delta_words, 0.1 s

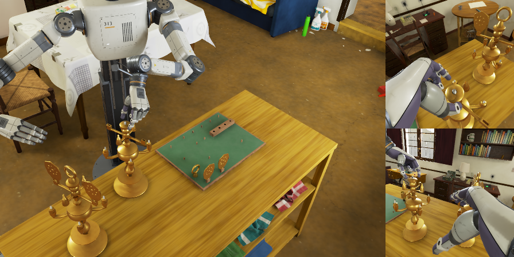R -533 978 1047, 65 72 24, 70 -44 -56, 96, tips 15 -12 123, 21 106 124, 4 106 125, -13 107 122, -28 104 102. L -210 963 1111, -41 88 -23, -49 0 87, 35, tips 15 -12 124, 15 -81 126, 6 -44 73, -10 -40 63, -21 -39 59. Base. Camera 2156, 3 66 75, 100 -4 0

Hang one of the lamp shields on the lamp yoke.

R right 0 L right 8 up 29 away 4 tipaway 0 close 1t500500500i500501500m500500500r500500502l500500501 B500500500
